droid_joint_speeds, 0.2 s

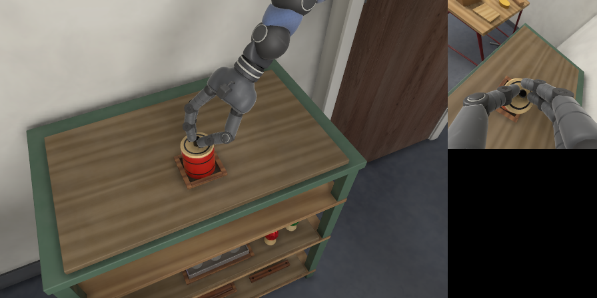R joints 85 64 -103 111 -33 -14 151, 829 -301 141, 54 37 -76, 81 -47 34, 8, tips 0 -16 175, 15 6 175, -15 21 178. Torso joints 780. Base. Camera 667 235 746, 12 -64 -76, -99 -16 -2

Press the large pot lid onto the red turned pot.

[0.12, 0.07, 0.00, 0.09, -0.10, 0.03, 0.07, 0.79, 0.000, -0.052, 0.004, 0.000, 0.084, 0.012, 0.000, 0.033, -0.001, -0.008, 0.000, 0.000, 0.00]
